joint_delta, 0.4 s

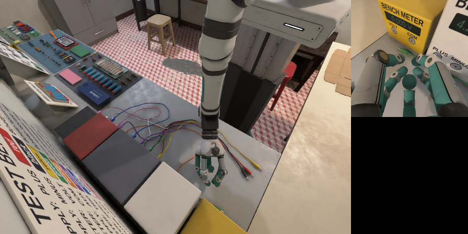R joints -9 82 107 -33 -65 138, 537 204 55, 59 60 -54, 11 -73 -68, 28, tips 0 -29 147, 20 -6 147, 9 13 146, 12 -17 93, -11 -4 147. Torso joints 940. Base. Camera 733 250 669, -40 -45 -80, -72 70 -3

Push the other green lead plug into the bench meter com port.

R494505480492514509499t500500500i495502500m500500500r500500500l500500500
